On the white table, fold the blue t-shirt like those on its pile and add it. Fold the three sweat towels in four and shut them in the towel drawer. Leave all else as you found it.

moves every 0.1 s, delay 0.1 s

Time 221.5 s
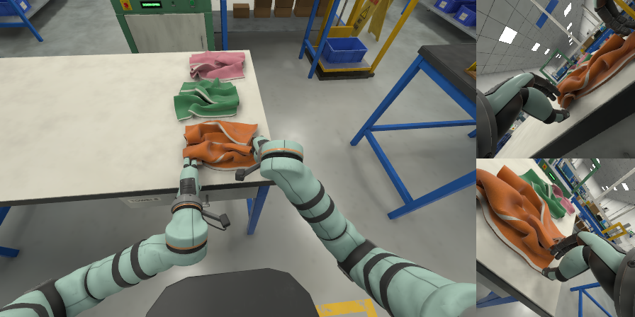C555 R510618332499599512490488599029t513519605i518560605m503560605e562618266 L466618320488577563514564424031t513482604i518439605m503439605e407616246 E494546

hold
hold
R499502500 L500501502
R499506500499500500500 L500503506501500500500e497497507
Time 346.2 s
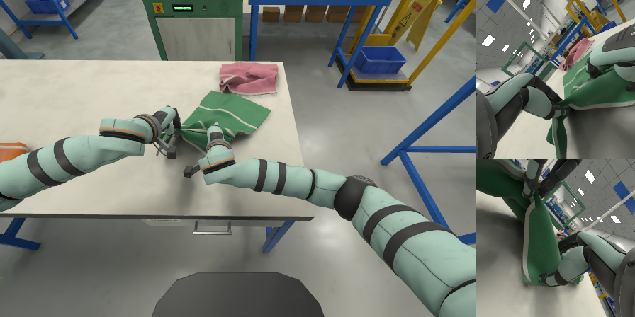C555 R477620349495590543489456589051t513507604i518570606m503571606e555594292 L452605348507594534481534408006t511475605i514456606m503457606e379575275 E500546

R503499512501490501500 L499501497500498500500
R503500511500491500500 L499501497
R503500511500492500500t499499500m500499500 L499500498
R502500509500494500500t500504499i500498499m500498499 L500500498500499500500
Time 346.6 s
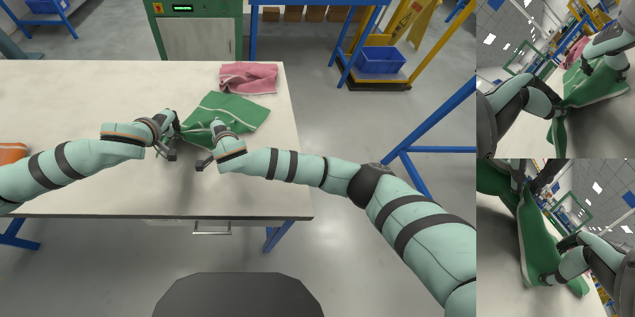C555 R477619354489590542476456587050t513508605i518570606m503571606e561588296 L451606347507594534483534408006t511475605i514456606m503457606e379576274 E500546

R501500506500495500500t500509499i500495499m500496499 L500500498
R501499504t500509499i500494499m500496499
R501498501501499501500m500495500
R501498499t499502500i500497500m500496500
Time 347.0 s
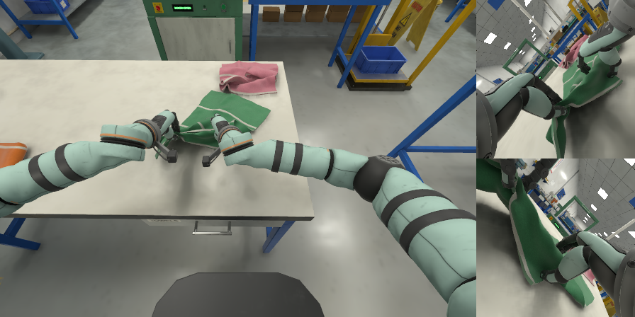C556 R478620357486590541470457585039t514515604i517566605m504567605e563585297 L450607347507594534483534408006t511475605i514456606m503457606e379576273 E500546

Rm500496500
Rt500499500
hold
Rt500499500
hold
R500498499t500496501i500503501m500503501
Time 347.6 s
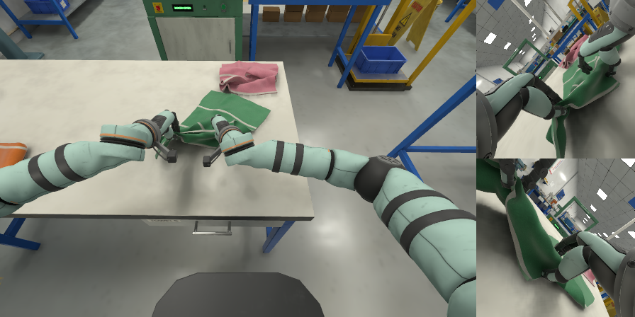C556 R478620358485590542470456585034t513516604i517563605m504562605e563585297 L450607347507594534483534408006t511475605i514456606m503457606e379576273 E500546

Rt500486502i500512502m500514502e498495503
R499497499t500480501i500521501m500521502
Rt500478498i500521498m500521500
R500498499t500479496m500515499
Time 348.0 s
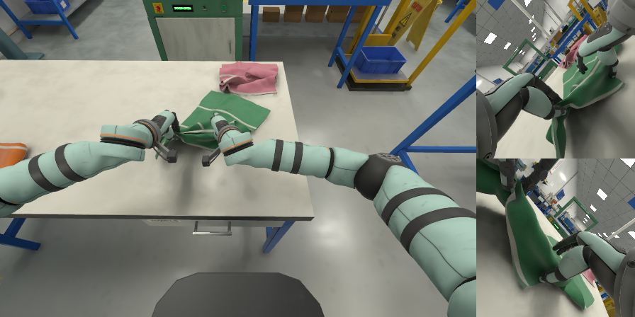C555 R477619358485590542470456585061t513505606i518580607m504578607e563584298 L450607347507594534483534408006t511475605i514456606m503457606e379576273 E500546

R500499500t500480494m500507498
R499500500t501483494m500503499
R499500499t501486495
Rt501489496
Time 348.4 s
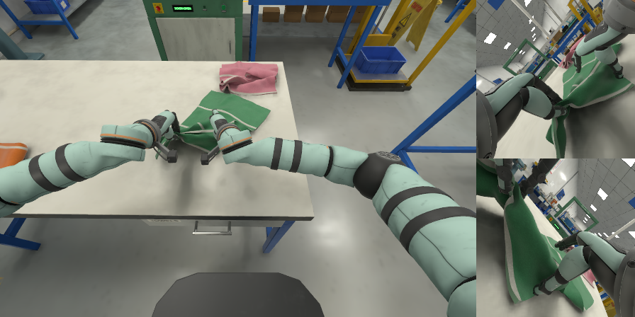C555 R477618358485590541470456585081t512489602i517585606m503588605e562584298 L450607347507594534483534408006t511475605i514456606m503457606e379577273 E500546

R500499499t501493497
R499499499t501497498
R499499499t501501500
Rt501503501
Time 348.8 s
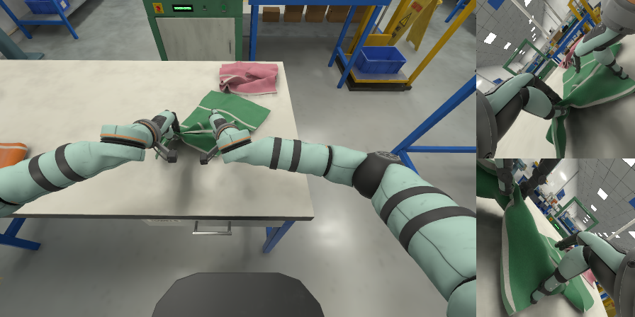C555 R476618358485590541470456585081t513482600i517585606m503588605e562583298 L450607347507594534483534408006t511475605i514456606m503457606e379576273 E500546

R500498498t501505502
Rt500506503
Rt500506503
Rt500505502
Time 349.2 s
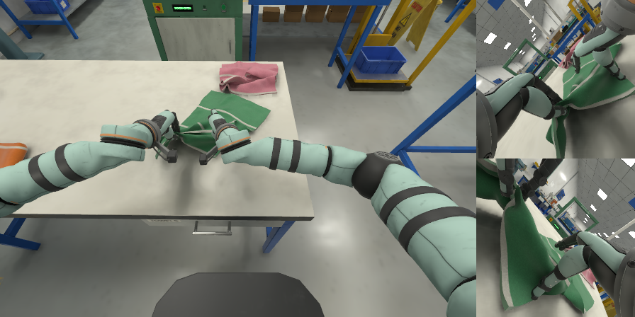C555 R476618358485590541470456585081t513487602i517585606m503588605e562584298 L450607347507594534483534408006t511475605i514456606m503457606e379576273 E500546

Rt500504501
hold
B494501500
B481503499
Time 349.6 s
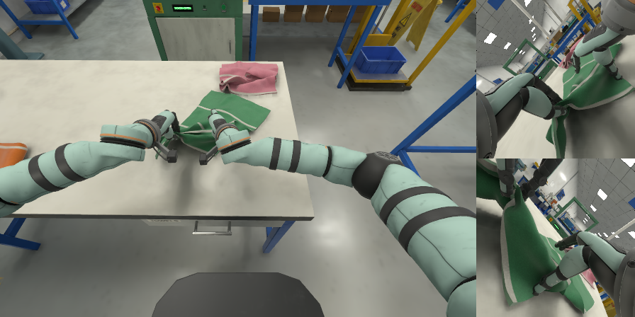C556 R476618358485590541470456585081t513491603i517585605m503588605e562584298 L450607347507594534483534408006t511475605i514456606m503457606e379576273 E500546

B467507498
B457509497
Rt501497498 B455509497
Rt500496498 B461508498
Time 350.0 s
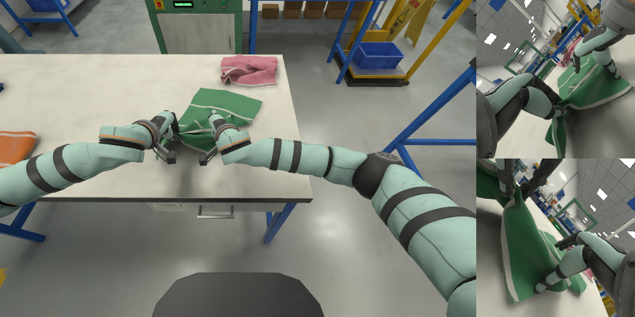C556 R476618357485590542470456584081t513492604i517585605m503588605e562584301 L450606346507594534483535408006t511475605i514456606m503457606e379576275 E500546

Rt499498500 B474506498
R502503505499500500500t500499501 B489503499
Rt500500501
hold
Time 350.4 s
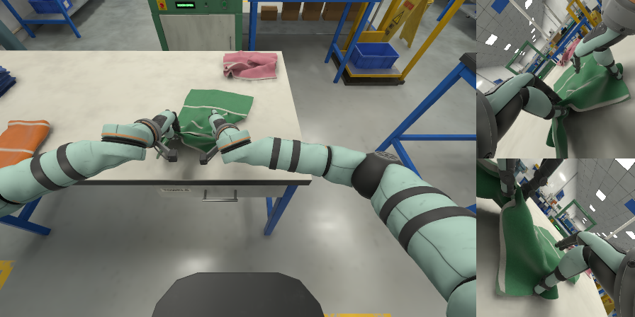C555 R476618359485590542470456585081t513490603i517586605m503588605e562584300 L451607348507594534483535408006t511475605i514456606m503457606e379577275 E500546

hold
hold
Rt499501500
hold
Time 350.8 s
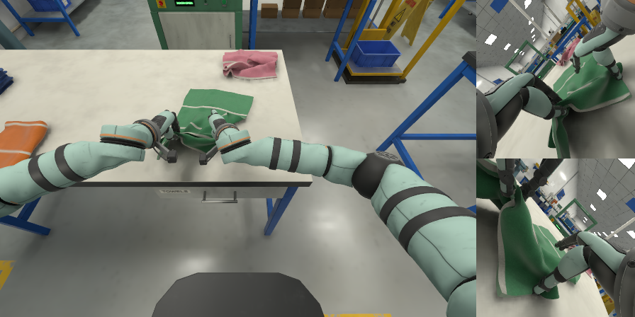C555 R476618358485590541470456585081t513490603i517586605m503588605e562584299 L450606347507594534483535408006t511475605i514456606m503457606e379576273 E500546

hold
hold
hold
R501497498t499502501i500501500
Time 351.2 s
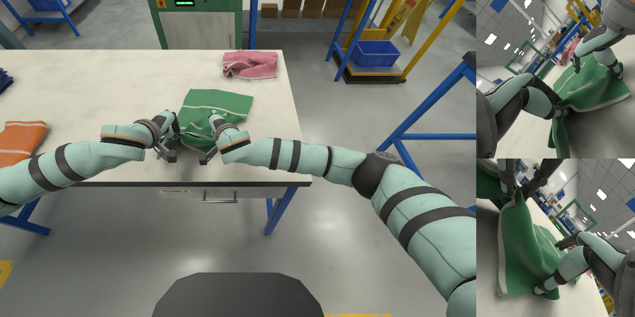C556 R476618358485590541470456585081t513490603i517586605m503588605e561584298 L450607347507594534483534408006t511475605i514456606m503457606e379576273 E500546

R502495498t500510501i500496500m500494500
R504492497501500501500t500516501i500490500m500488500
R505488495502501503500i500489500m500488500
R505486492502501504500t500509500i500490500m500488500
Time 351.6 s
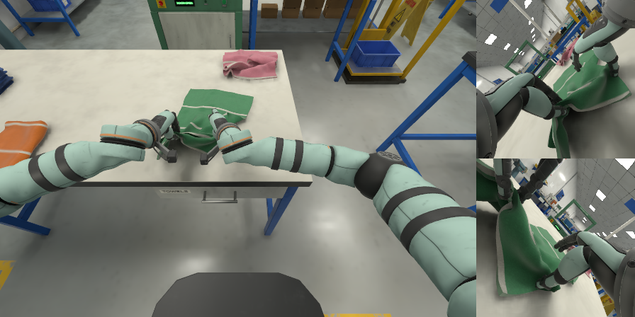C556 R477616357484589542471455584065t513502605i517579606m503581605e563584298 L450607347507594534483534408006t511475605i514456606m503457606e379576273 E500546

R504489488503501504500i500496500m500495500
R502494485504502505500i500496500m500495500
R499496481505503507500t500505500i500499500m500500499
R497498478506503508500t500501500m500498500e501517488
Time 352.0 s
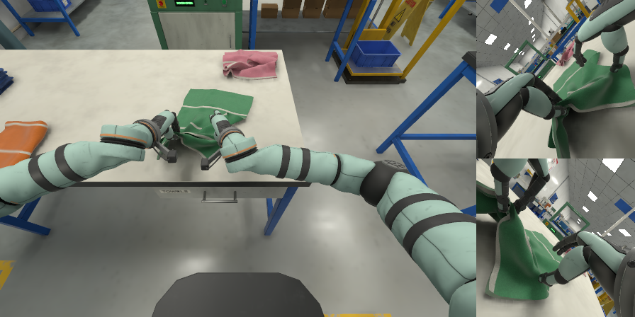C555 R478612352479586547476449583052t513508605i517572606m504572605e566587296 L450607347507594534483534408006t511475605i514456606m503457606e379576273 E500546

R497498478506503508500t500502500i500499500e499517488
R496499479506503507500t500498500e496518487
R493501483506503507500e493516488
R491503487506503507500e490514490
